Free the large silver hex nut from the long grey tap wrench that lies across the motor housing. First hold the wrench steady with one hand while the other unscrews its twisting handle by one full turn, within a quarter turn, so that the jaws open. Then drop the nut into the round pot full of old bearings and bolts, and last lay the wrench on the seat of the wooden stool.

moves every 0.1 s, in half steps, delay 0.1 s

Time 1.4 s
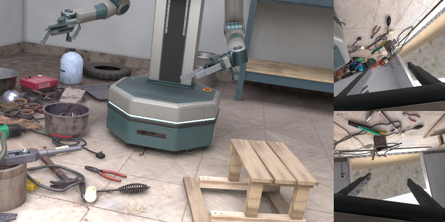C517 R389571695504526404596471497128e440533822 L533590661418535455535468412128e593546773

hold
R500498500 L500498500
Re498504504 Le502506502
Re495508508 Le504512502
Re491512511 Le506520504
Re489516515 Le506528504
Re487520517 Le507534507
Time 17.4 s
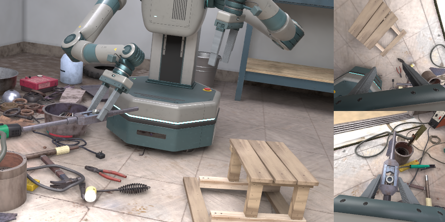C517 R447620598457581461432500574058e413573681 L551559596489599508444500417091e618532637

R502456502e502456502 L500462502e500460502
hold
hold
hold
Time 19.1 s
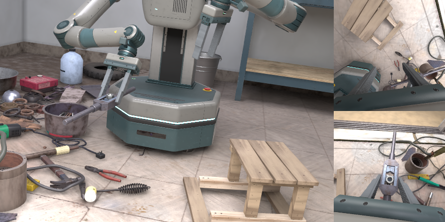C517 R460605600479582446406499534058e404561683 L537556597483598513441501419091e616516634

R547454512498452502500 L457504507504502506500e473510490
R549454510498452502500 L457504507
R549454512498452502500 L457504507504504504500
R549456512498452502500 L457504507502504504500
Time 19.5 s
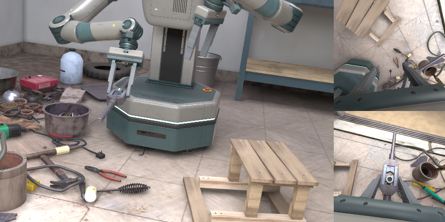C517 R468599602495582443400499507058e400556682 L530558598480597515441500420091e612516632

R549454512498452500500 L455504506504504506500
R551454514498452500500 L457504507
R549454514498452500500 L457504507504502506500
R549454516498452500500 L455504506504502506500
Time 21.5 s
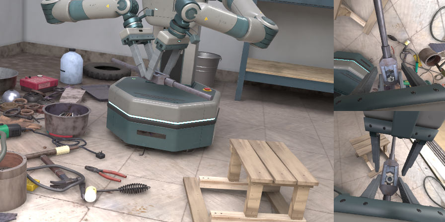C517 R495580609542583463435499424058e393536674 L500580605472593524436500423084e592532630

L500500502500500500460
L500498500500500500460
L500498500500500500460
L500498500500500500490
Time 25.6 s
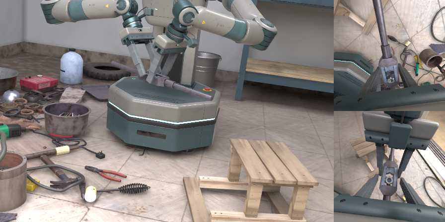C517 R495579609543582463435500424076e393536675 L499583606472593523436499423058e591534631

R476500522489500489500
R459498535482500478497
R446498546476498470500
R438496553471498466500
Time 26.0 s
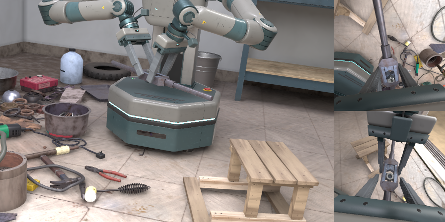C517 R492579612547578459435499424073e387539681 L499583606472593523436500423058e591534631

R435494557469498463496 L500490502
R442494553467500461500
R450494544467500459494
R463496533467500459500
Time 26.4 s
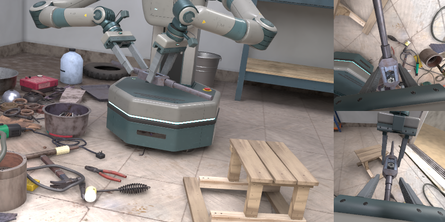C517 R482579620561560448436499423069e372546703 L499583606472593523436500423058e591534631

R472498526467500461495
R478498520467500461500
R480498518467500461496
R481498516467500461500
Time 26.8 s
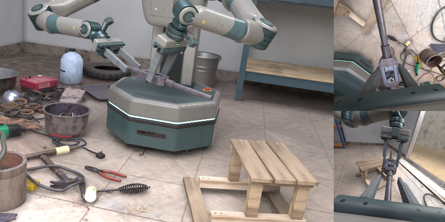C517 R477579624571536440436500423058e366551722 L499583606472593523436500423058e591534631

R481498516469500465500
R485498513474500472500
R489498511475500484500
R495496508457496515500
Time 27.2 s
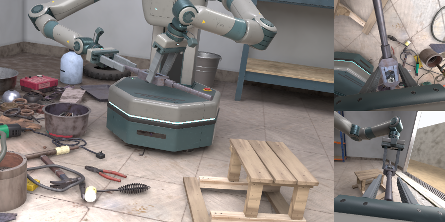C517 R474579627576511436436499423054e364551728 L499583606472593523436500423058e591534631

R498498506430496549497
R500496502406494575500
R500498502397496586500
R500498500392496590500
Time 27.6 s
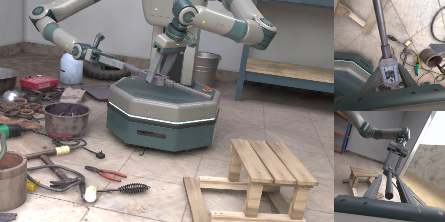C517 R473579628577504436441465427051e365554730 L499583606472593523436500423058e591534631

R500498502392496590500
R500498500392496590500
R500496500392496592500
R502498500392496592500
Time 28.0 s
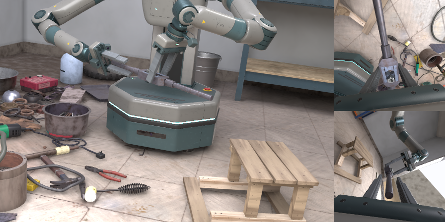C517 R473579628577504436476409466051e367557733 L499583606472593523436500423058e591534631

R502496500390494591500
R502498502392494590500
R500496502392494590500
R500498502392496590500
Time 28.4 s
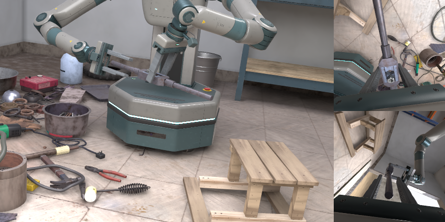C517 R473579628577504436525406525051e368560735 L499583606472593523436500423058e591534631

R500498500390496591500
R500498500390496591500
R500498500392494592500e515520511
R502498502392494590500e515520511
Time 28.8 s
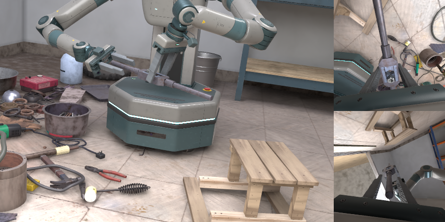C517 R473579628576503435560459569051e371564738 L499583606472593523436500423058e591534631

R502498502392494590500
R502498502392496590500
R502498502392496592500
R500498502392496592500
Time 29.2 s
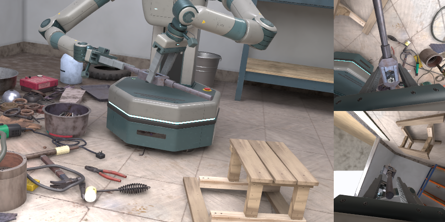C517 R473579628577503436559535573051e373567740 L499583606472593523436500423058e591534631

R500496500392496592500
R500498500392494590500
R500498500397494586500
R500498500425496562500
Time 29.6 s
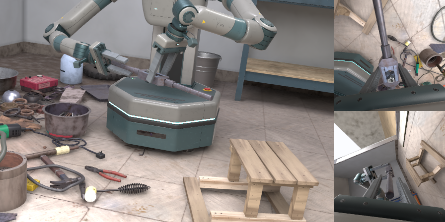C517 R473579628576504436524591534051e378573744 L499583606472593523436500423058e591534631

hold
R500498502483500515500
hold
hold
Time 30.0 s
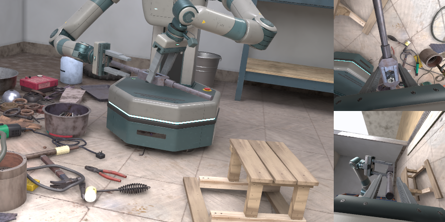C517 R473579628577503436497600502051e383578747 L499583606472593523436500423058e591534631

hold
R502500502502500500483
R502500502504500500460
R502500502504500502460e483486489
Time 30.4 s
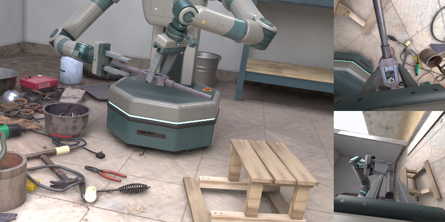C517 R473579628577504436497600502028e383578747 L499583606472593523436500423058e591534631

R500498500502500502483e487488491
Re493494493
R500498500504500498500
R502498502522502482500
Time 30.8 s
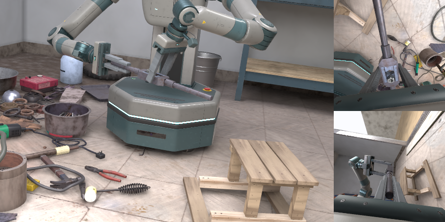C517 R473579628577505436496600503017e381576746 L499583606472593523436500423058e591534631

R502498502545504464500
R502498502571506440500
R500498500592506423500e464458473
R500498500605506412500
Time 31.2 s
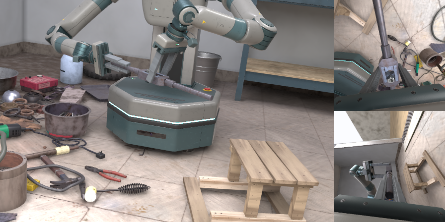C517 R473579628576505436518594528017e379575745 L499583606472593523435500424058e591534631

R500498500612506407500
R500498500614508407500
R500498500614508405500
R500498500614508407500
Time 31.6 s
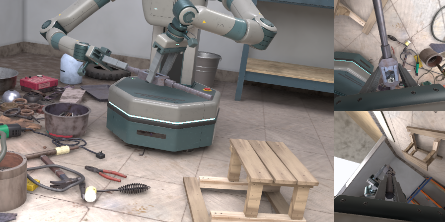C517 R473579628576505436557542571017e374568741 L499583606472593523436500424058e591534631

R500498500614508405500
R500498500614508405500
R500498502614508405500
R502498502614508407500
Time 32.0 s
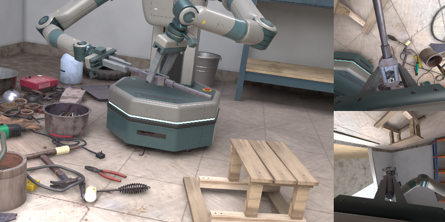C517 R473579628576505436561462570017e370564738 L499583606472593523436500423058e591534631

R502498500614508407500
R502498500614508407500
R500498500614508405500
R500498500614508405500
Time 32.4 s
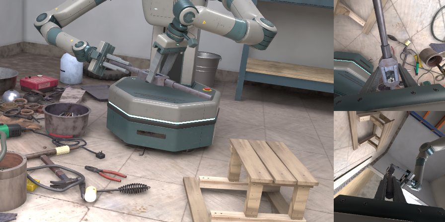C517 R473579628576505436526406524017e368560736 L499583606472593523436500423058e591534631

R500498500614508407500
R502498500612508407500
R502498502614508407500
R502498502614508405500
